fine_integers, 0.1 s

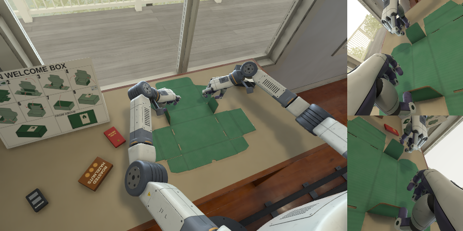R 678 -114 73, 7 19 -98, 27 94 20, 24, tips 16 22 105, 17 77 107, 6 44 74, -10 41 66, -22 39 60. L 684 106 71, 5 -19 -98, -23 96 -19, 23, tips 17 -22 105, 16 -76 108, 6 -44 74, -10 -40 66, -22 -39 60. Base. Camera 179 353 775, 52 -28 -80, -37 -92 9
67830,-11414,7317,4352,30557,3068,2352,1625,2164,10470,1650,7651,10748,613,4381,7394,-963,4061,6609,-2159,3923,5967,68395,10591,7089,-3595,30767,-2975,2341,1655,-2156,10462,1605,-7641,10778,612,-4353,7409,-1008,-4037,6579,-2164,-3907,5953,0,0,0

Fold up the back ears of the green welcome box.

68017,-8769,5990,4311,30074,5504,2578,1725,1864,10570,1651,7665,10753,614,4382,7405,-964,4062,6618,-2143,3924,5975,68418,7943,5860,-3554,30290,-5421,2454,1698,-1978,10478,1597,-7587,10805,613,-4355,7420,-1012,-4039,6584,-2114,-3901,5886,-1,-10,3
